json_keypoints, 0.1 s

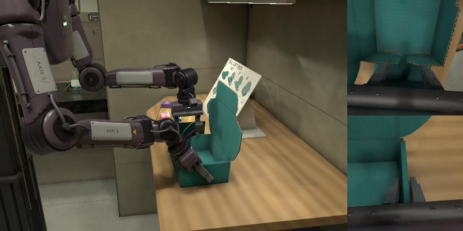R 517 -101 32, 64 -6 -77, 4 -99 10, 21. L 491 134 83, 1 0 -100, -100 -2 -1, 64. Base. Camera 319 -960 556, 10 93 -34, 99 -12 -3
{"right": {"points": [440.6, -94.9, 124.0, 516.5, -81.1, 29.8, 518.1, -121.9, 34.1]}, "left": {"points": [489.6, 134.6, 203.0, 449.5, 133.3, 82.4, 533.2, 135.0, 83.6]}, "base": [0.0, 0.0, 0.000]}

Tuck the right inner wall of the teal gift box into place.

{"right": {"points": [440.4, -90.2, 101.4, 517.4, -84.5, 7.6, 518.4, -121.5, 13.7]}, "left": {"points": [488.4, 134.6, 197.1, 446.9, 133.5, 76.9, 531.0, 135.1, 77.4]}, "base": [0.0, 0.1, 0.000]}
